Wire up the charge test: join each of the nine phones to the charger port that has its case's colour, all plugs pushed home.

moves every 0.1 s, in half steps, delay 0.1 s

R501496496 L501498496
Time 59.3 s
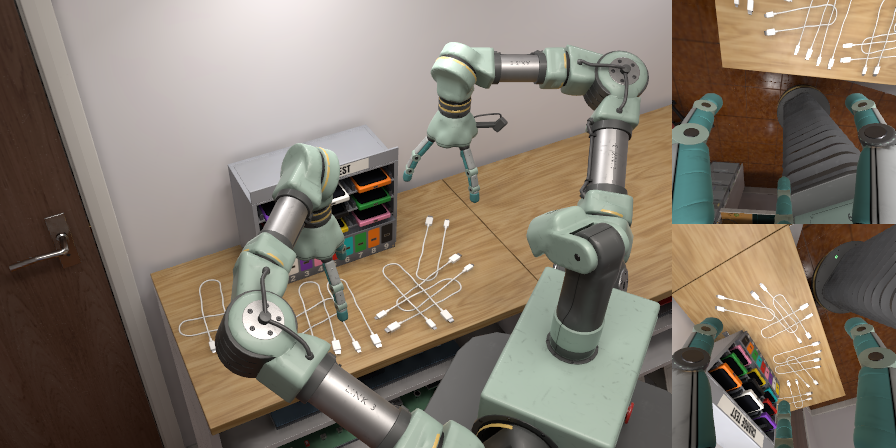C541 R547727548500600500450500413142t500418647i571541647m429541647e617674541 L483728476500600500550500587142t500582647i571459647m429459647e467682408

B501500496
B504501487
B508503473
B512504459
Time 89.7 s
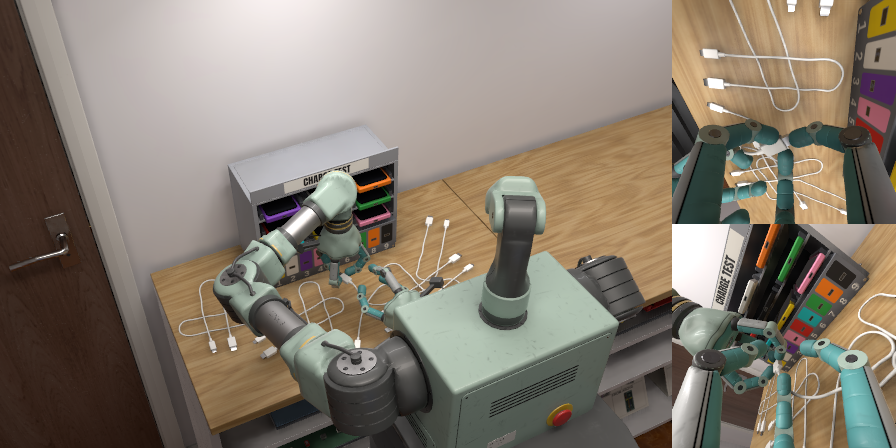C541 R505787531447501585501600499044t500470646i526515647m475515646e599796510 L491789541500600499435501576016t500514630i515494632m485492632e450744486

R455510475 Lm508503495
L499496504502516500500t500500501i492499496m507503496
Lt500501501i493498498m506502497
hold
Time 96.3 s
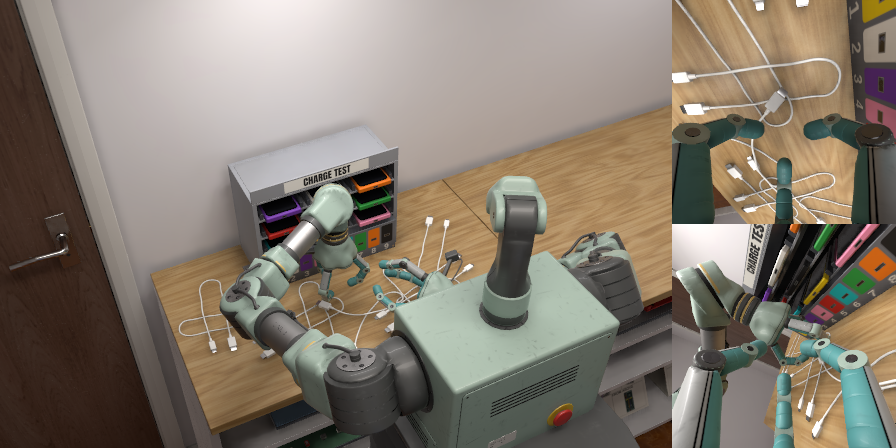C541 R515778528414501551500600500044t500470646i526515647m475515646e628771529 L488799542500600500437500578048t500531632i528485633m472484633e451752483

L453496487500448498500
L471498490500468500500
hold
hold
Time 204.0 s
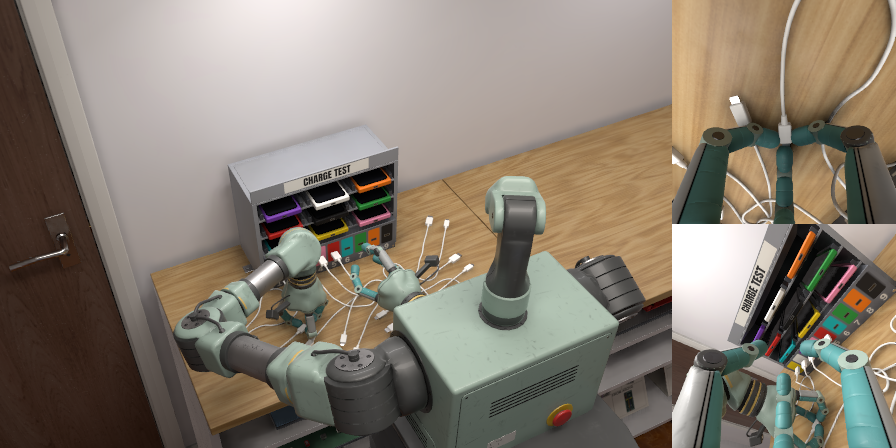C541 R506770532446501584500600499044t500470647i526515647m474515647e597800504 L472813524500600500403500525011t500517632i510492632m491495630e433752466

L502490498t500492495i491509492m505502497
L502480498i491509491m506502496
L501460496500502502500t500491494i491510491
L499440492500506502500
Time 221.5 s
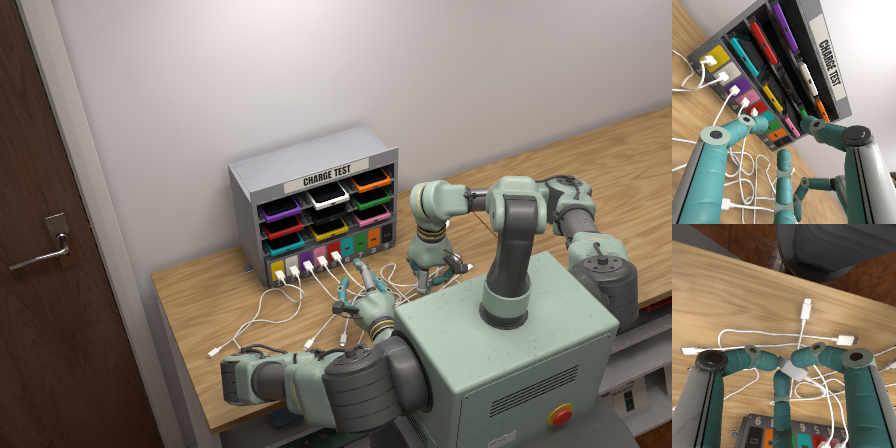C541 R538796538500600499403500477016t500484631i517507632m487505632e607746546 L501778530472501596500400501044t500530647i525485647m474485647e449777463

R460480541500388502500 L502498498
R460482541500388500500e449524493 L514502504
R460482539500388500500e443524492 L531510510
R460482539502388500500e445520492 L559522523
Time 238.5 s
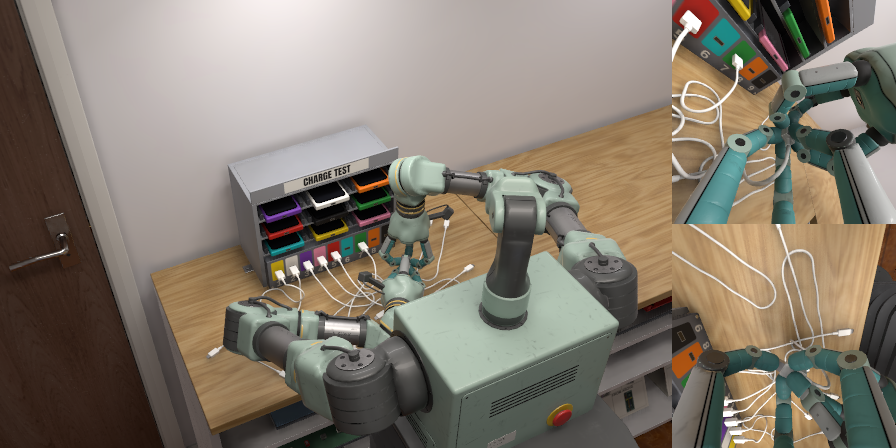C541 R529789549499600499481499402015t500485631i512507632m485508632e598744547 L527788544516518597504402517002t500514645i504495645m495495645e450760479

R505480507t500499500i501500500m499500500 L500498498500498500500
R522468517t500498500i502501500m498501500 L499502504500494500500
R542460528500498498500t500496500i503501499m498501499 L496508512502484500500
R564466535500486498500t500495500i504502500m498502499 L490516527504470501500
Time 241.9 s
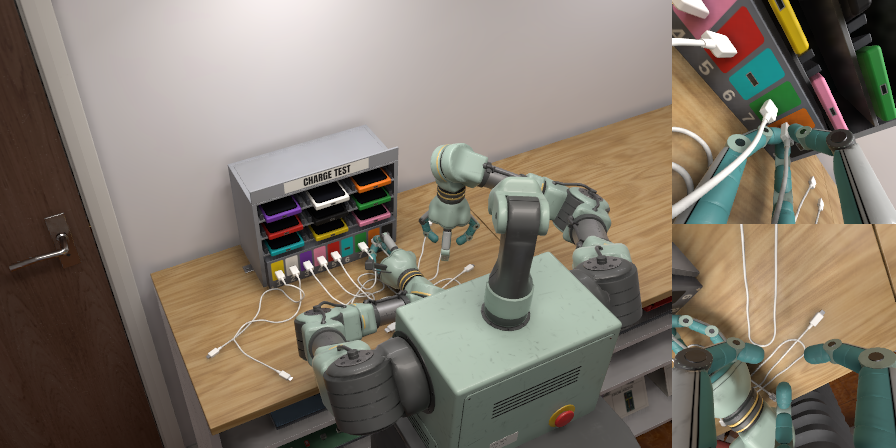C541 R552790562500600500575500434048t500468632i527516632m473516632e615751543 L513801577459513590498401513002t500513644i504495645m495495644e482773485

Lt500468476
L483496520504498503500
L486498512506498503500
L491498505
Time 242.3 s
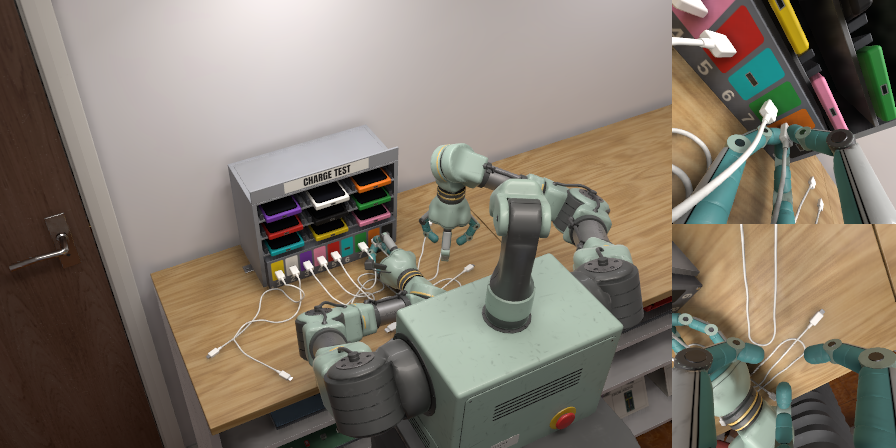C541 R552790562500600500575500434048t500468632i527516632m473516632e615752543 L513801577459512590498401512002t500512644i504494645m495494644e482773485

L494498501
L494496501
hold
hold
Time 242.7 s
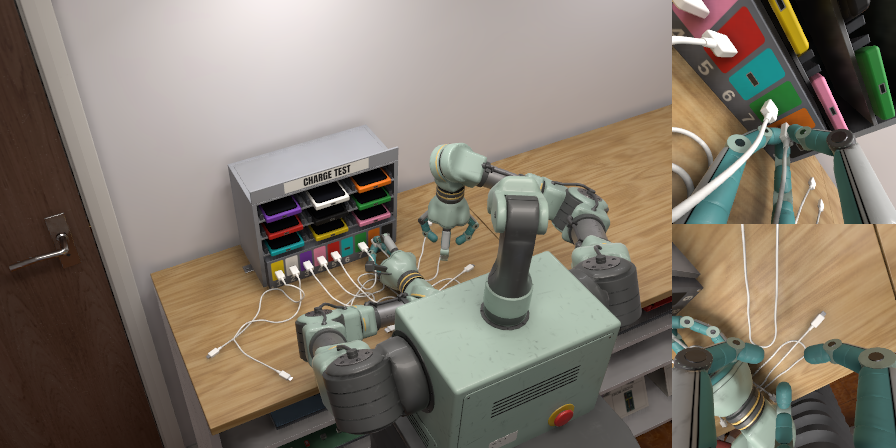C541 R551790563500600500575500434048t500468632i527516632m473516632e615752543 L513801577459510590499401511002t500512644i504494645m495495645e482774485

hold
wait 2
L494496501t500482490i478515482m522514482
L496494497t500499500i499500500m501500500
L500492486t500501500i501500500m499500500
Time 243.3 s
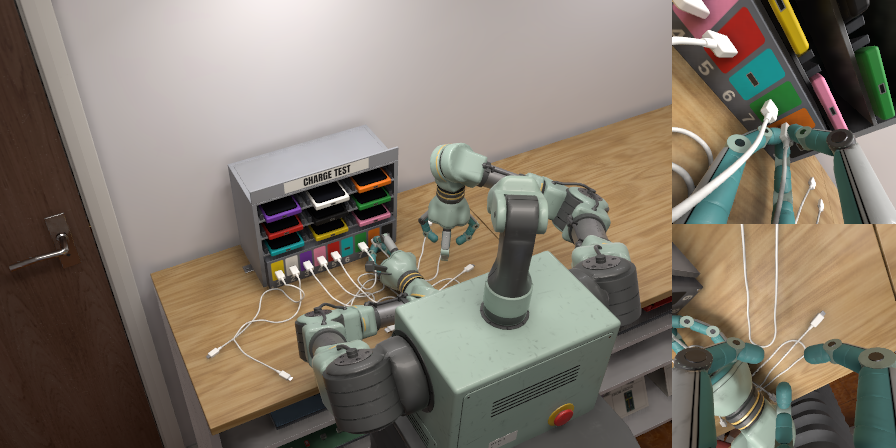C541 R552790562500600500575500434048t500468632i527516632m473516632e615751543 L513801577458510590499401511003t500513644i504494645m494494645e482774485

L508488473t500503500i502499500m498499500e492504497
L517480450493500495500t500503499i503500499m498500499
L530470430485500492500t500509500i511496499m490496499
L537462414472498484500t500518502i523491500m480491500
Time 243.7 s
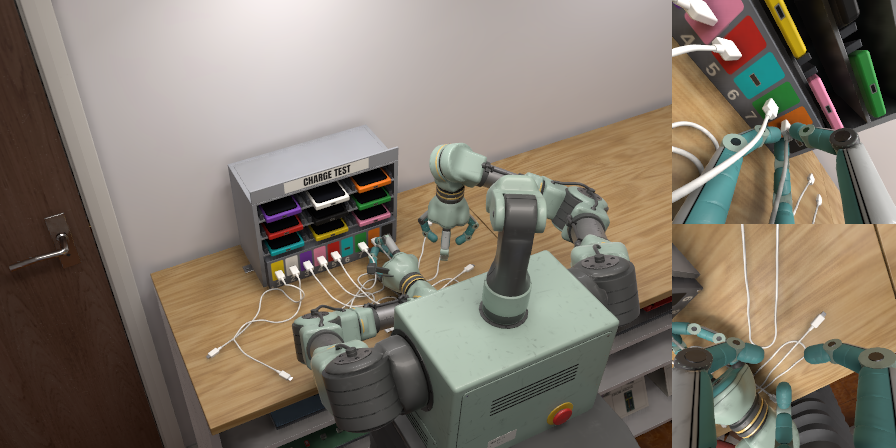C541 R551791563500600500575500434048t500468632i527516632m473516632e615751543 L515800573458513590498401513011t500516644i507491645m491492645e481775484

L537456408463498478500t500526503i528487501m473487501
L527446411461498476500t500529502i528486501m473486501
L510434419465500479500t500529501i525487501m475486501
L480420426476500484500t500525499i522488500m478488500e498526473
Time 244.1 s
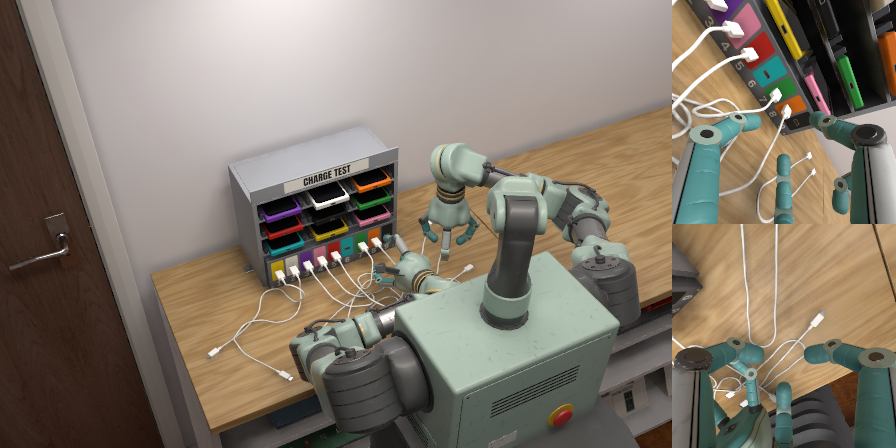C541 R552790562500600500575500434048t500468632i527516632m473516632e616751543 L520792557461536585485407533079t500550647i539477647m460477647e481782478

R497498495500498500500 L455412433t500514499e480518473
R488500488500488500500 L429422431502502500500t500505499e446512466
R473502476500476500500e477504503 L412440427512504504500e411506455
R448508456502452500500e457508504 L396464420521506509500
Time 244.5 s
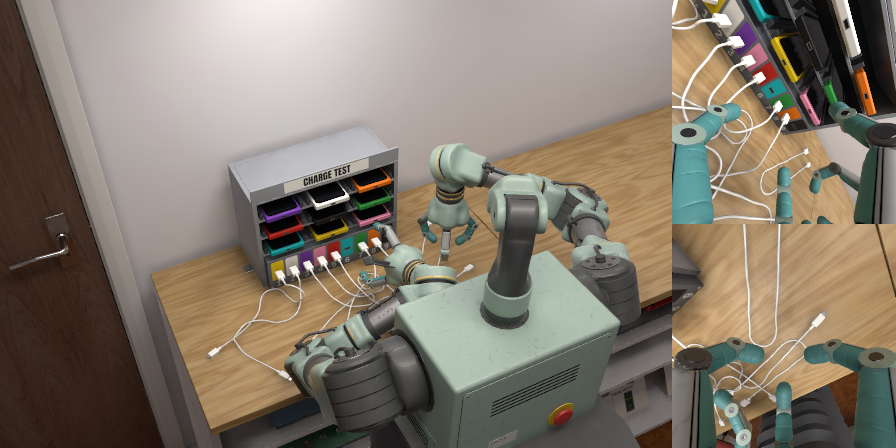C541 R551791562500600500577500436048t500468632i527516632m473516632e615751543 L514781548463541583483409538109t500564646i553469646m446469647e478785474

R424512437502430500500e435516503 L387482415527508510500
R402518419502412500500e417522500 L381494412529510510500
R392520410500402500500e402526496 L380498410531510510500
R386522405500396500500e394522493 L380500410531510510500
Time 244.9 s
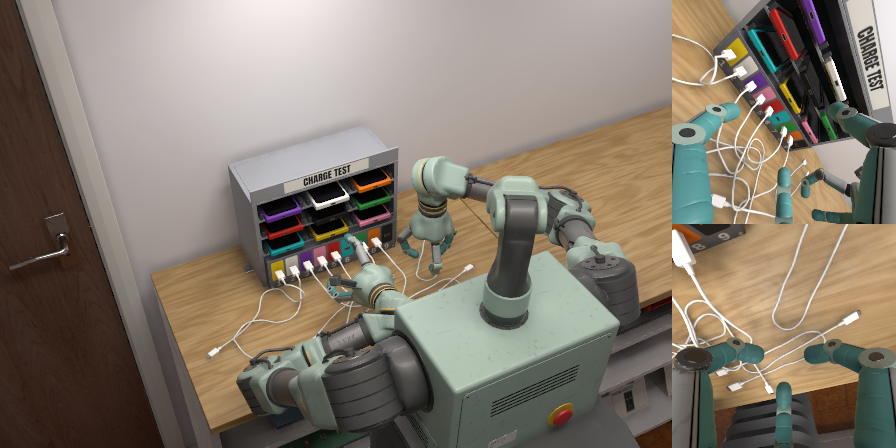C541 R539793553500600500595500469048t500468632i527516632m473516632e607753543 L496778535465527590489404525109t500563646i554469646m446469646e457783464

R386522405500394500500e387526486 L384500411531510512500
R390522407500396500500 L387500413529510512500
R399520415500404500500 L397500418527510510500
R419516430500422500500 L416500435521508509500
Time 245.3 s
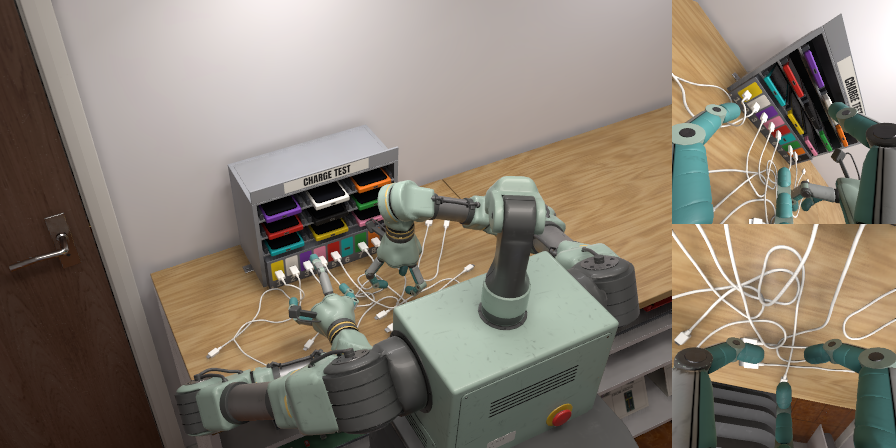C541 R521797538500600500597500525048t500468632i527516632m473516632e590757542 L478778522469510594496401509109t500563646i554469646m446469646e432773446

R441510447500442502500 L440498453515506506500
R468504469500466502500 L467498473
R486500486
hold
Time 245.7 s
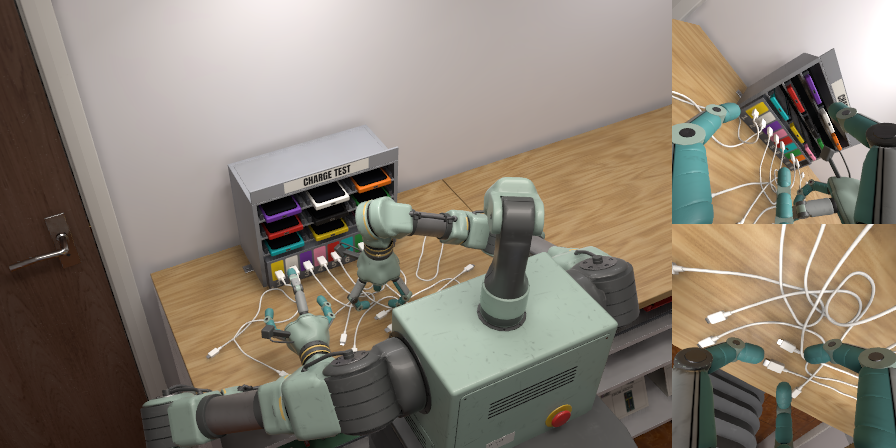C541 R511799530500600500584500554048t500468632i527516632m473516632e578761538 L468778515472501596499400501109t500563646i554469646m446469646e422764432

hold
R502498498
hold
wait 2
L504496501
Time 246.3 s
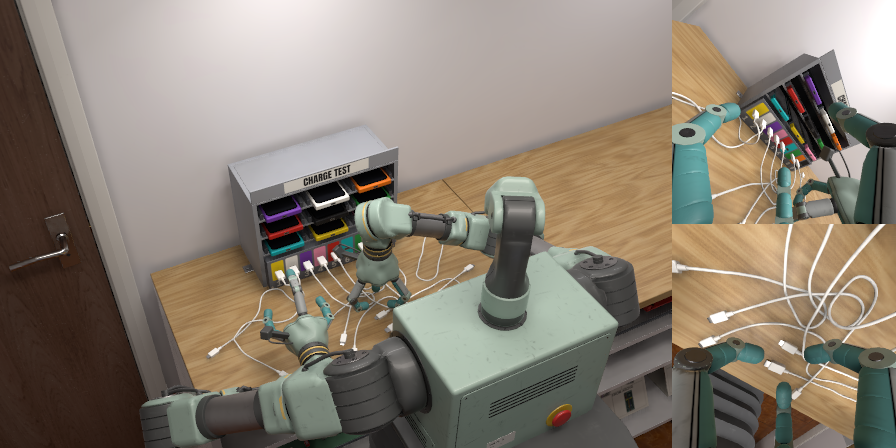C541 R511799530500600500584500555048t500468632i527516632m473516632e578761537 L467778514472501596499400501109t500563646i554469646m446469646e421764431

R506498501 L506496501
hold
hold
hold
hold
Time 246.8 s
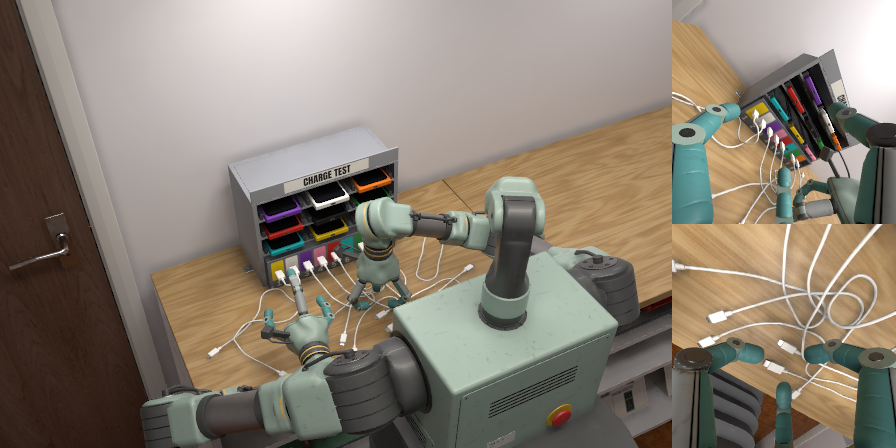C541 R511799530500600500584500554048t500468632i527516632m473516632e578761537 L468778515472501596499400501109t500563646i554469646m446469646e422764431

R505520497t500504500i496497500m504498500
R507542497500502500500
R507560497e505562464
R506560499t500505500i496498500m504498500e503564462
R506550499t500506500i496498500m504498500e501554466
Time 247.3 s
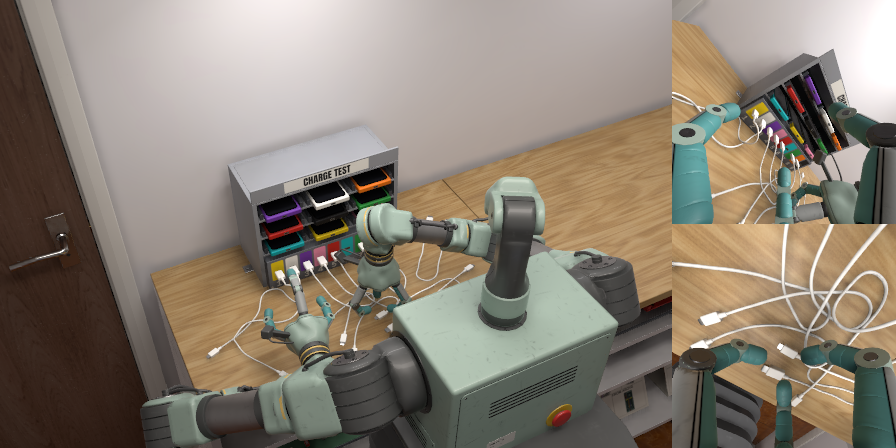C541 R512804530500600500584500554040t500472632i524514632m476514632e579766535 L468778515472501596499400501109t500563646i554469646m446469646e422764431

R504536499i496498500m504498500e500540474
R502522498t500503500i496498500m504498500
R502514498t500502500i496498500m504498500
Rt500502500i496498500m504498500
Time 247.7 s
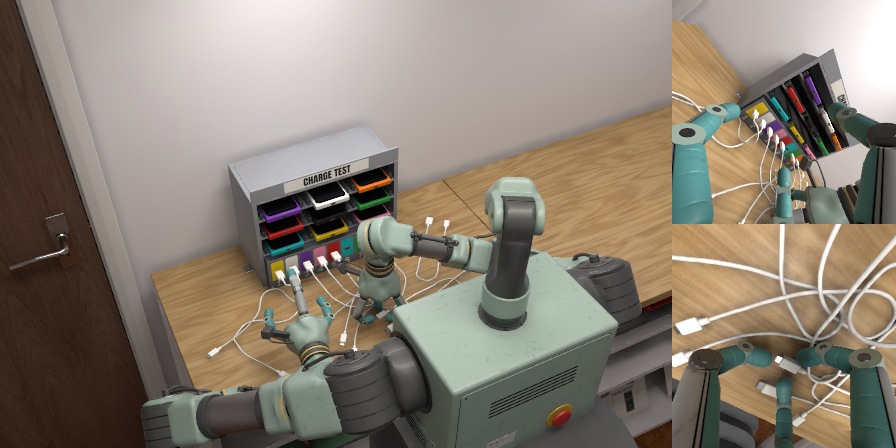C541 R512812530500600500584500554029t500478632i519511632m481512632e579774530 L468778515472501596499400501109t500563646i554469646m446469646e422764431

Rt500503500i496498500m503498501
Rt500504500i496498500m503498501
Rt500504500i496498500m503498501
Rt500504500i496497500m503497500
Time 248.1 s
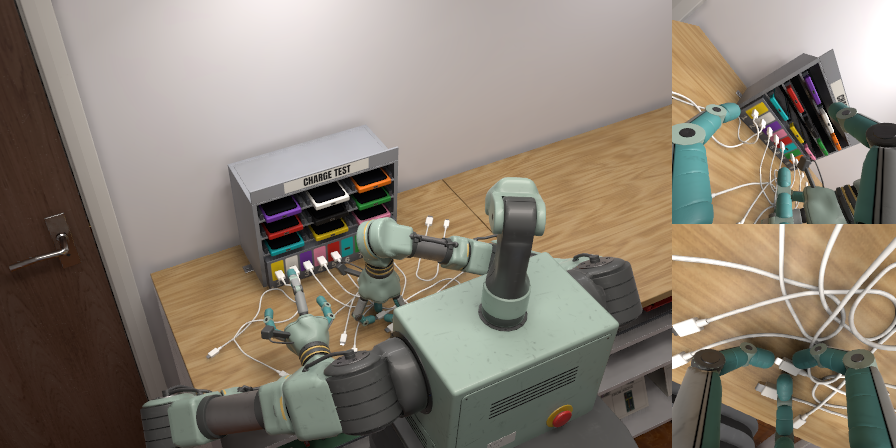C541 R512812530500600500584500554022t500481633i516509632m484510632e579773530 L468778515472501596499400501109t500563646i554469646m446469646e422764431

Rt500504500i496497500m503497500
Rt500504500i496497500m503497500
Rt500499500i496498500m503497501
Rt500502499i496498498m503498499
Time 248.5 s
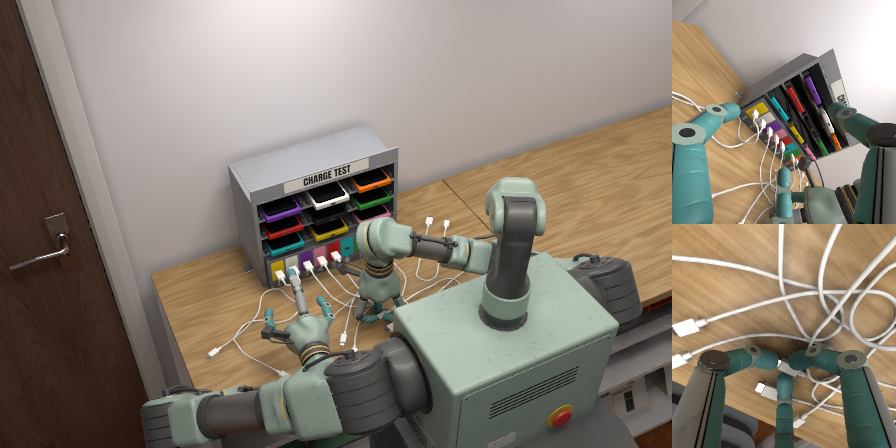C541 R512812530501600500584500554015t500485633i512507633m486509632e579773530 L468778515472501596499400501109t500563646i554469646m446469646e422764431

Rt500504498i494497496m505496497
Rt500505497i493497495m506496496
Rt500505497i492497495m507495496
Rt500505497i491497495m507495496
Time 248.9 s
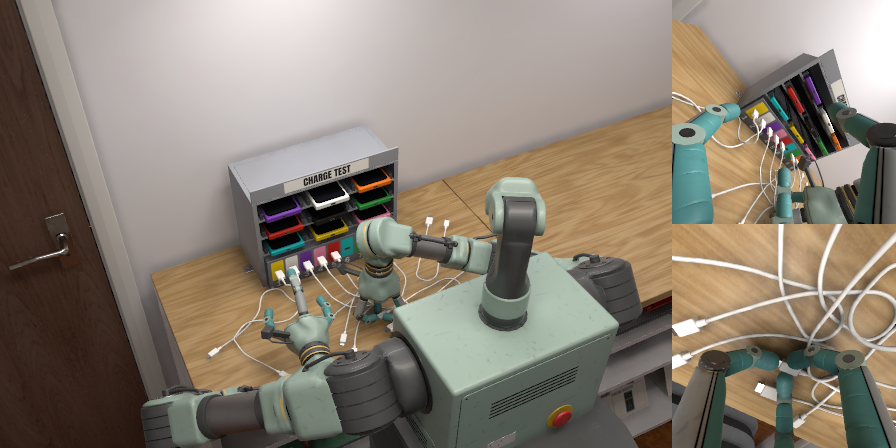C541 R512812530501600500584500554013t500486633i512505633m486509632e579773530 L468778515472501596499400501109t500563646i554469646m446469646e422764431

R503500496t500505497i491497494m508495495
R503490496t500505497i490497493m509494494
R504470499t500505497i489497493m510494494
R508442503t500505497i488497493m511494494
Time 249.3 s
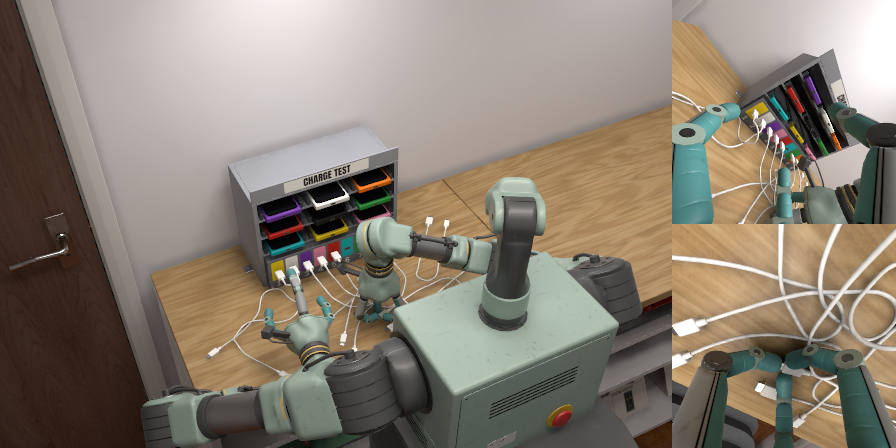C541 R512812530501600500584500554011t500489631i512503632m486508632e579773531 L468778515472501596499400501109t500563646i554469646m446469646e422764431

R518422517502502500500t500504498i489497494m510496495
R535418535500504500500m511496494
R553428554500516500500
R567446568500534500500e564450535
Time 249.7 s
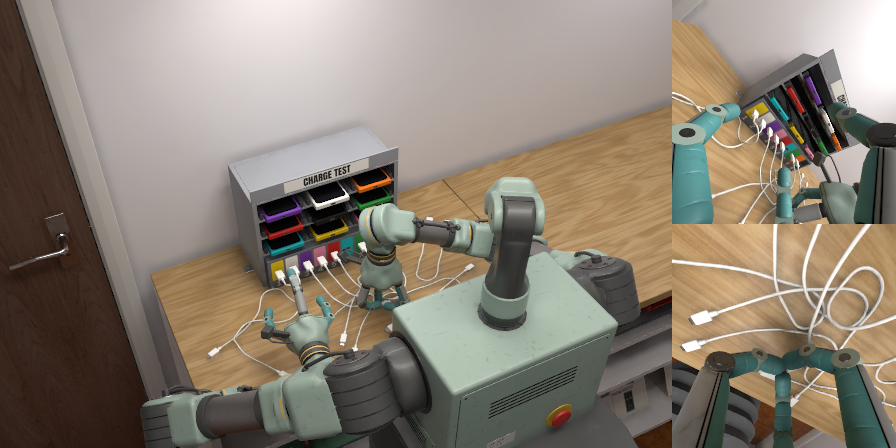C541 R514802532500600501585499553007t500492630i510500631m486507633e581764537 L468778515472501596499400501109t500563646i554469646m446469646e422764431

R572464575500556500500t500499501i494503498m506496496e569464526
R570480575500580500500e568472520
R567490570500596500500e566474516
R565494568500606500500t500501499i493502496m508496494e563476513
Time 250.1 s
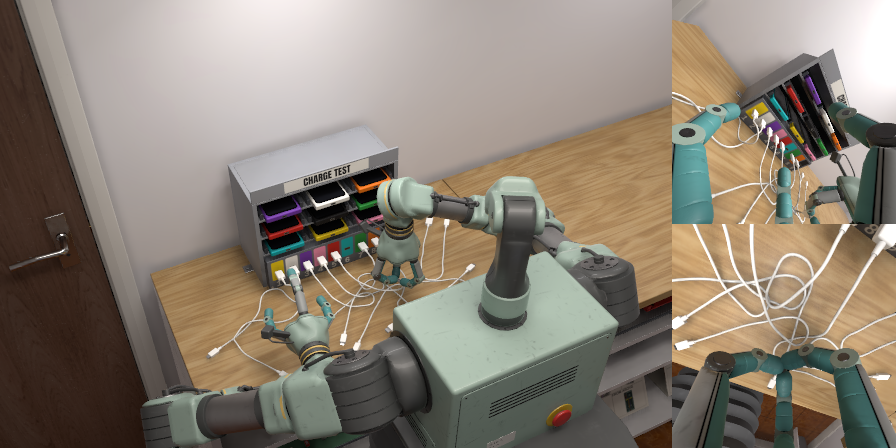C541 R524796543500600500595500531007t500491630i510500631m487508633e591757542 L468778515472501596499400501109t500563646i554469646m446469646e422764431

R563496566500608500500t500502498i491501495m509495493
R547496549500582500500t500503498i490501495m510494493
R528498528t500503498i489500494m511493492
R513498510500520500500t500504498i488499493m512493491
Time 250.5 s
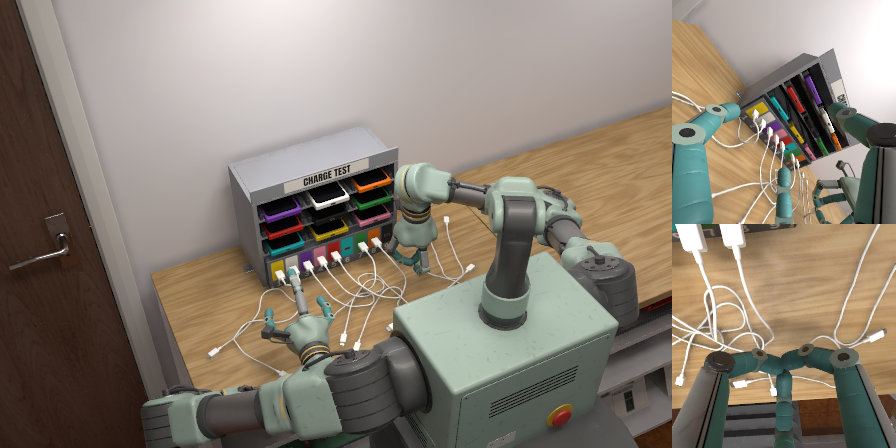C541 R534795554500600500596500472007t500492629i510499631m487508633e602752544 L468778515472501596499400501109t500563646i554469646m446469646e422764431

Rt500504497i487499492m513492490
Rt500501499i491502495m509495493
Ri491502496
R504498501500504500500t500503498i490499495m506496496
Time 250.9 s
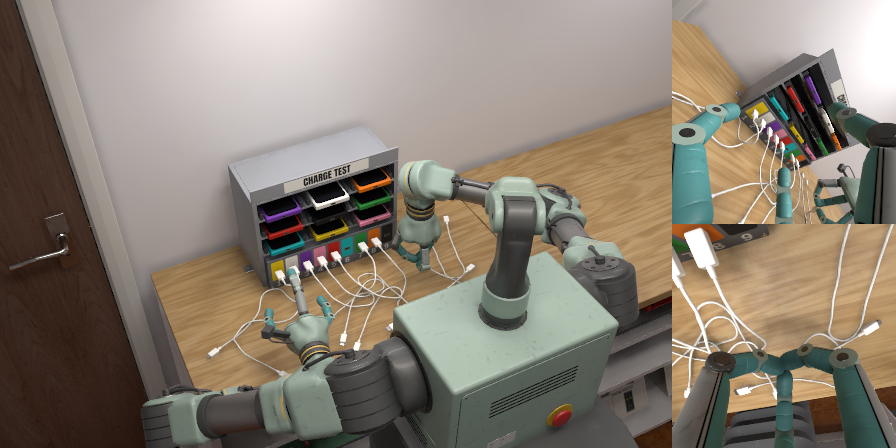C541 R535795555500600500594500467001t500492629i509500630m492505629e602752544 L468778515472501596499400501109t500563646i554469646m446469646e422764431

R514498512500524500500t500505498i489497494m507496495
R526498528500550500500t500501503i497501502m500500504
R542496544502576500500t500502503i496501502
R553496556502594500500t500502502m501499503
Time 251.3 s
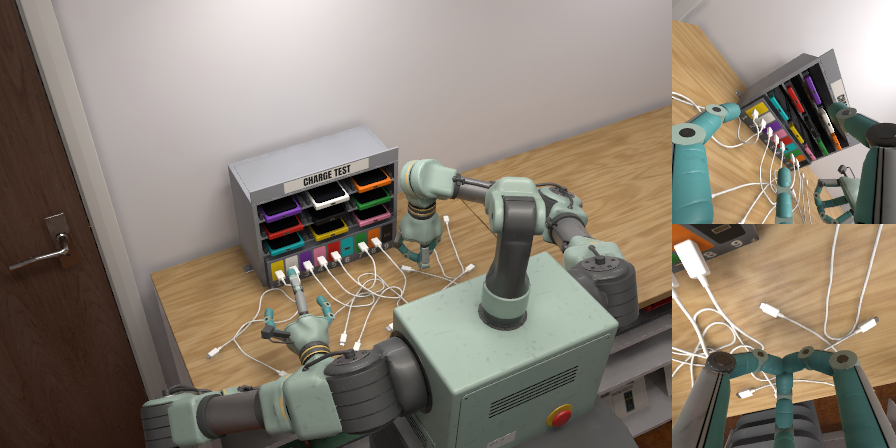C541 R537795557501600500591499458000t500493630i508501631m494504629e604751544 L468778515472501596499400501109t500563646i554469646m446469646e422764431

R560498563502604500500t500503501m503498501
R561498565500608502500t500502499i495499497m502498499e538482501
R561498565500610502500t500503498i494498496m503497498e536486499
R561498565500610500500t500503497i493498496m503497497
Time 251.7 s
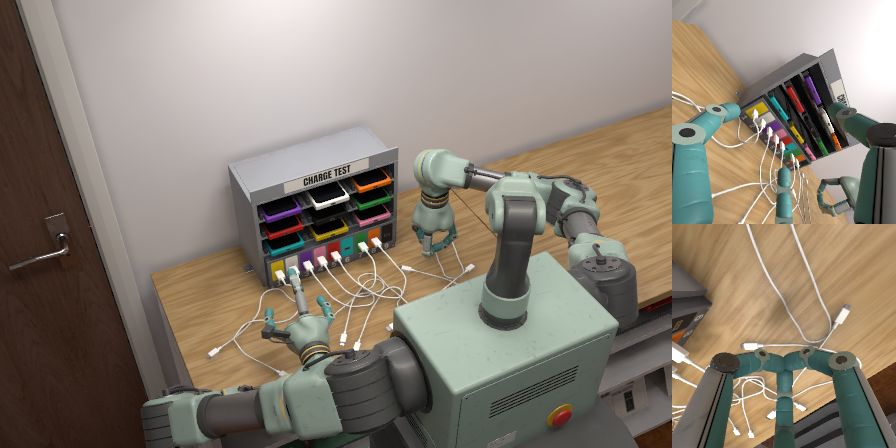C541 R545795566500600500557500418000t500493634i508503635m494505633e611747545 L468778515472501596499400501109t500563646i554469646m446469646e422764431

R561498565500610500500
R563500568500606500500t500503498
R567510570502594500500
R570522573502576500500
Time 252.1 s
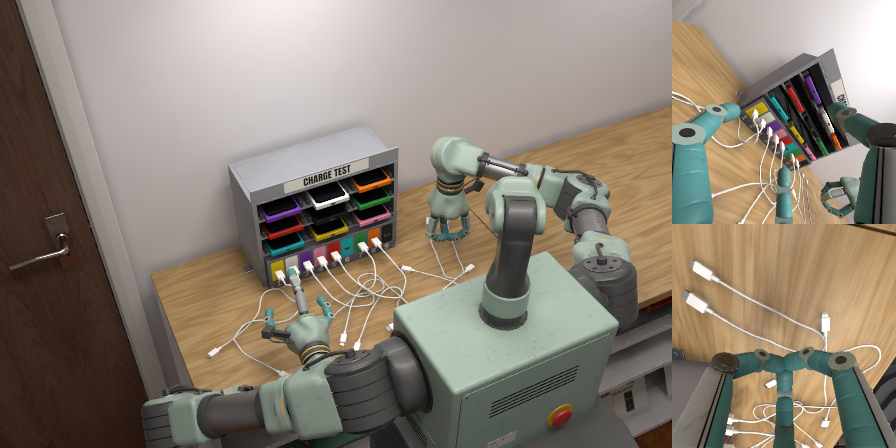C541 R554796577500600499500499400000t500493633i508503634m494504633e616744545 L468778515472501596499400501109t500563646i554469646m446469646e422764431

R569540570502550500500i494499496
R563556566500528500500t500502498m503498498
R548566547
R530566529
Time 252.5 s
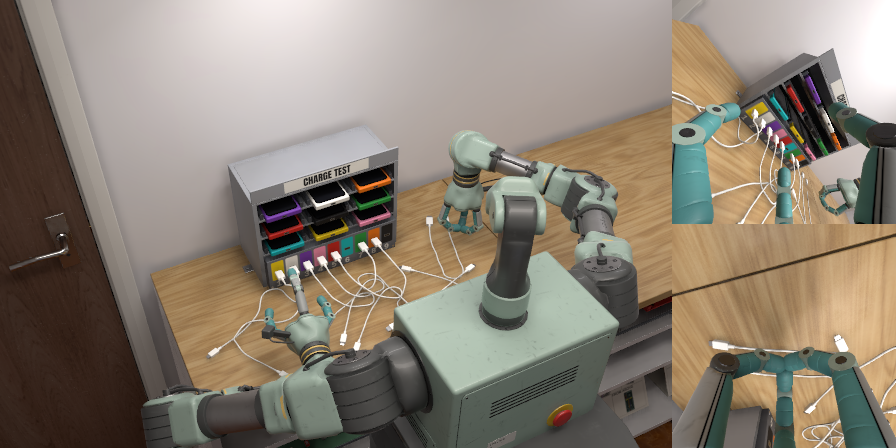C541 R565801589500600500467500406000t500493633i507503634m494504633e620745544 L468778515472501596500400501109t500563646i554469646m446469646e422764431

R514554512
R506538503i495499497
R502520500
R500508498t500502498
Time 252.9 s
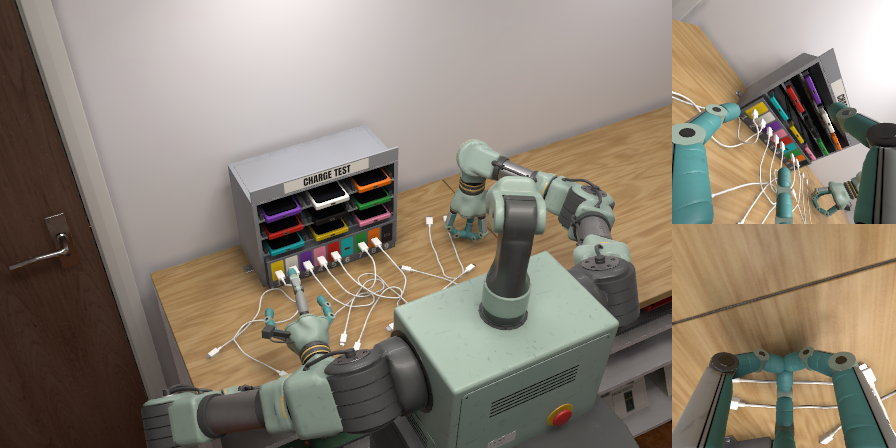C541 R569811593500600499465499406000t500493633i507503634m494504633e619750543 L468778515472501596500400501109t500563646i554469646m446469646e422764431

Ri495500497m502498498
hold
hold
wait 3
R499496496
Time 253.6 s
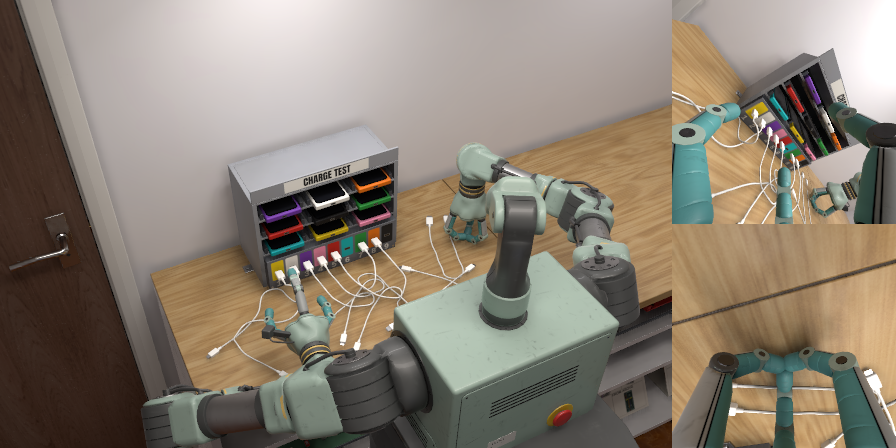C541 R569812593500600500465500406000t500493633i507503634m494504632e618751542 L468778515472501596500400501109t500563646i554469646m446469646e422764431

Rt500501499
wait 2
Ri496500497m502499498 L514496504t500493500i496503500m504502500
Rt500495500i502504499m496502500 L529496510498500500500t500486500i489507500m511506500
R500496498t500482501i513510500m486508501 L559496525m511506500
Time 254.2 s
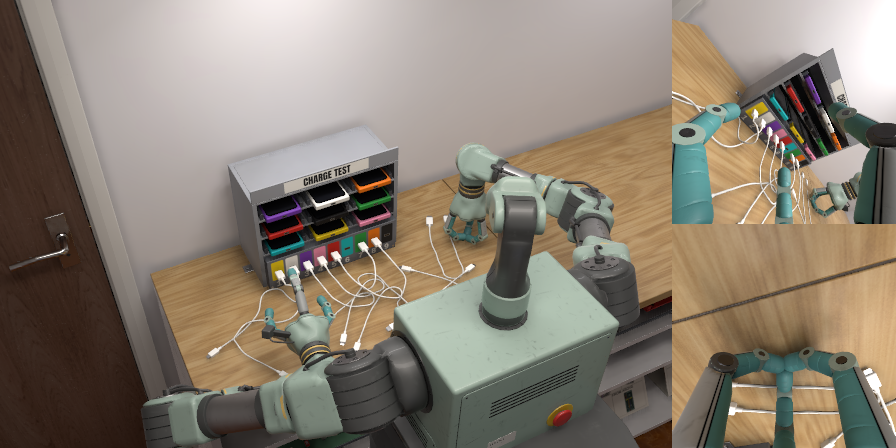C541 R569812592500600500465500406000t500493633i507503634m494504632e618751542 L468778515472501596500400501108t500562646i554469646m446469646e422764431

Rt500475501i521514500m479512501 L586496537496500501500i489506500m511506500
R500494498t500479501i519511500 L608496548494500501500t500497500i489506500m511506500e587568597
R500492498 L624496552493500503500t500498500i489506500m510506500e604570606
R500478498 L630494555493500503500t500496500i490506500m510506500e618566606
